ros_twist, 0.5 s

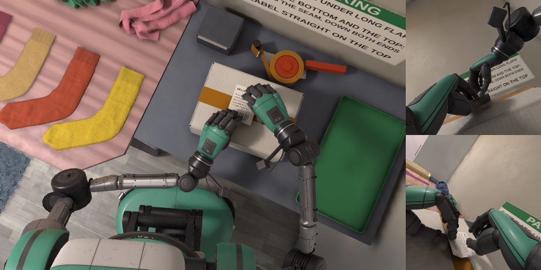R 497 -234 178, 44 35 -83, 66 50 56, 12, tips 15 33 124, 21 60 125, 4 60 125, -12 61 122, -27 63 109. L 443 -206 163, 72 -52 -46, -48 9 -87, 0, tips 15 -41 124, 21 -54 125, 4 -54 125, -13 -55 121, -27 -51 109. Base. Camera 269 -131 1199, 12 2 -99, 8 -100 -1

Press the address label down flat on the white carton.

right_twist: {linear: {x: 0.006, y: 0.020, z: -0.046}, angular: {x: 0.00, y: 0.00, z: 0.00}}
right_gripper: {position: 0.012}
right_thumb: {thumb_x: 0.000, thumb_y: 0.000, thumb_z: 0.000}
right_index: {index_x: 0.000, index_y: 0.000, index_z: 0.000}
right_middle: {middle_x: 0.000, middle_y: 0.000, middle_z: 0.000}
right_ring: {ring_x: 0.000, ring_y: 0.000, ring_z: 0.000}
right_little: {little_x: 0.000, little_y: 0.000, little_z: 0.000}
left_twist: {linear: {x: 0.000, y: -0.001, z: 0.001}, angular: {x: 0.01, y: -0.01, z: -0.01}}
left_gripper: {position: 0.000}
left_thumb: {thumb_x: 0.000, thumb_y: 0.000, thumb_z: 0.000}
left_index: {index_x: 0.000, index_y: 0.000, index_z: 0.000}
left_middle: {middle_x: 0.000, middle_y: 0.000, middle_z: 0.000}
left_ring: {ring_x: 0.000, ring_y: 0.000, ring_z: 0.000}
left_little: {little_x: 0.000, little_y: 0.000, little_z: 0.000}
cmd_vel: {linear: {x: 0.000, y: 0.000}, angular: {z: 0.000}}
